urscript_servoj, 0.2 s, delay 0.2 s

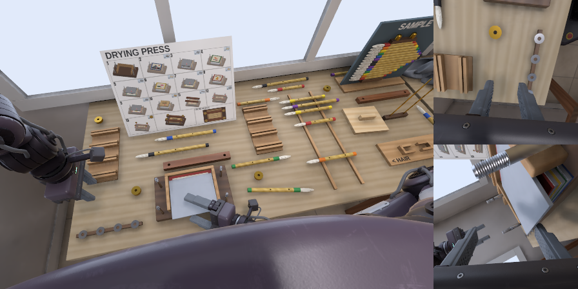R joints 26 51 -113 120 45 -3 -48, 275 23 872, 57 78 -25, -39 0 -92, 82. L joints 116 64 -131 127 -70 -1 -122, 361 270 932, -1 0 -100, -100 0 1, 35. Torso joints 761. Base. Head -12 59. Camera 120 -13 1457, 50 -10 -86, -20 -98 0
servoj([0.4573, 0.8950, -1.9636, 2.1003, 0.7815, -0.0494, -0.8308]) # right
rq_move(65) # right
servoj([2.0296, 1.1255, -2.2788, 2.2153, -1.2264, -0.0118, -2.1254]) # left
rq_move(175) # left
set_torso([0.761])
set_base([0.000, 0.000, 0.0000])
set_head([-0.2022, 1.0296])

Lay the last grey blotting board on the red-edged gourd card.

servoj([0.4527, 0.9172, -1.9674, 2.1044, 0.7834, -0.0296, -0.8294]) # right
servoj([2.0292, 1.1246, -2.2787, 2.2140, -1.2260, -0.0113, -2.1258]) # left
set_head([-0.1992, 1.0268])
